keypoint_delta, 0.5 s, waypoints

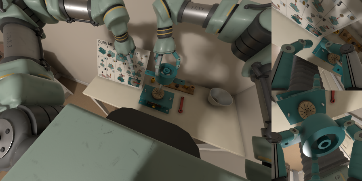R 143 338 332, 17 93 -33, 41 -37 -83, 89, tips 0 -42 146, 53 25 147, -53 24 147. L -39 340 424, 12 95 30, 68 -29 68, 78, tips 0 19 146, 17 -10 147, -90 -52 134. Base. Camera 639, 0 85 53, 100 0 0

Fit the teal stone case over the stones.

R503574493505495490492507513t500518495i449483486m548482487 L500500500503498503497501497t500500500i500500500m500500500 B500500500
